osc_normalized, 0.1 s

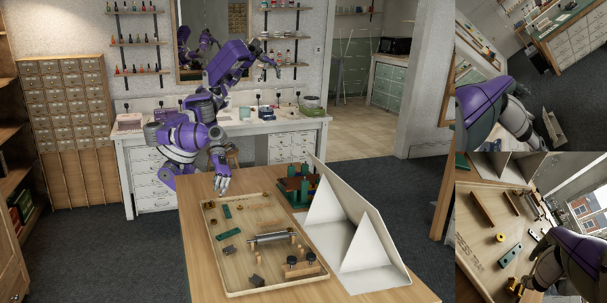R 199 -639 943, -28 -18 -94, 53 -85 1, 18, tips 15 23 124, 16 70 125, 6 43 74, -10 40 66. L 402 381 1205, 0 0 -100, -94 -34 0, 96, tips 15 12 123, 21 -106 124, 4 -106 125, -13 -107 122. Base. Camera 374 -1795 1580, -11 92 -37, 99 11 -2

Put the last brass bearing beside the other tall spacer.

[-0.069, -0.014, -0.019, -0.002, 0.004, 0.012, 0.62, 0.000, 0.000, 0.000, 0.000, 0.000, 0.000, 0.000, 0.000, 0.000, 0.000, 0.000, 0.000, 0.000, 0.000, 0.000, 0.000, 0.000, 0.000, -1.00, 0.000, 0.000, 0.000, 0.000, 0.000, 0.000, 0.000, 0.000, 0.000, 0.000, 0.000, 0.000, 0.000, 0.000, 0.000]
